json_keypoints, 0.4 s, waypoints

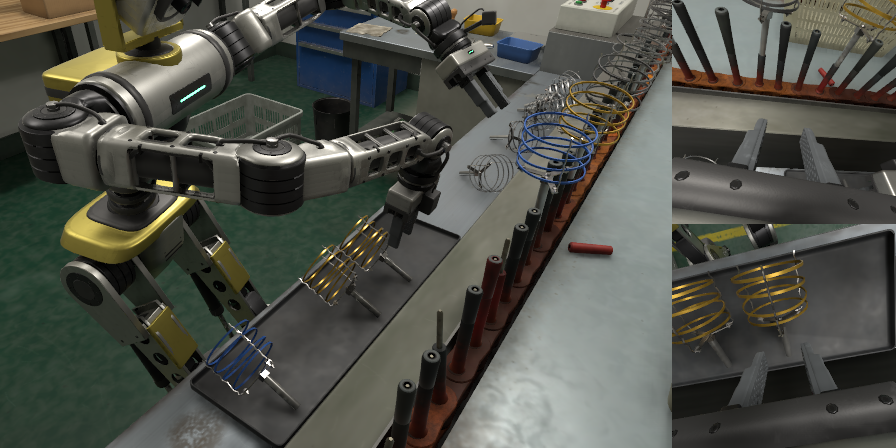R 474 66 107, -13 3 -99, 24 97 0, 40. L 588 271 296, 73 -27 -63, -37 -93 -3, 40. Base. Camera 616 -706 682, -27 77 -58, 94 34 2
{"right": {"points": [489.9, 62.1, 226.1, 467.2, 36.9, 107.1, 481.4, 95.5, 107.2]}, "left": {"points": [500.4, 303.7, 371.3, 576.6, 243.1, 295.0, 599.2, 299.0, 297.0]}, "base": [0.0, 0.0, 0.000]}

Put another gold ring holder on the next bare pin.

{"right": {"points": [482.1, 64.7, 163.3, 460.1, 42.1, 44.1, 474.5, 96.5, 44.4]}, "left": {"points": [500.6, 303.8, 371.3, 576.9, 243.2, 295.0, 599.5, 299.1, 297.0]}, "base": [-0.1, 0.1, 0.000]}
